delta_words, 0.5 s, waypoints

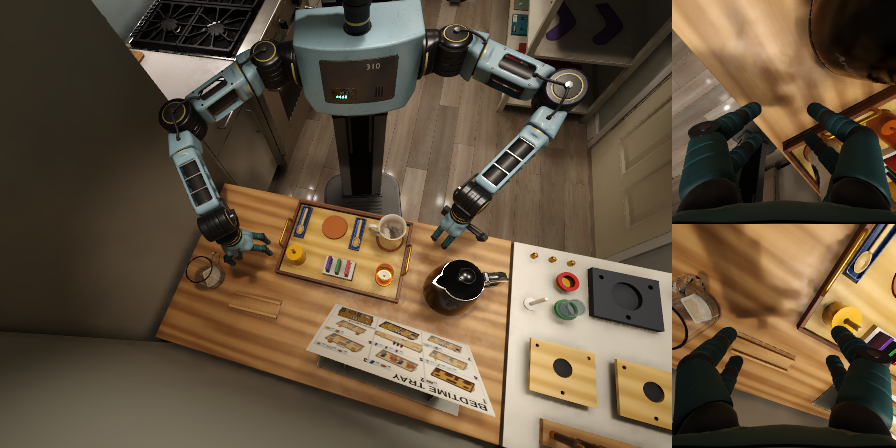R -339 870 289, 1 100 0, 97 -1 25, 98, tips 18 -57 131, 19 57 132, -19 58 131, -19 -57 131. L 262 929 345, -6 100 -6, -72 -8 -69, 47, tips 19 32 130, 19 -31 131, -19 -31 131, -19 31 131. Base. Camera 1035, -8 92 39, 100 9 0

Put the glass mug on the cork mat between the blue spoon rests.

R left 178 down 15 near 33 cw 24 close 1t500500500i500500500m500500500r500500500 L right 0 open 1t500499500i500500500m500500500r500500500
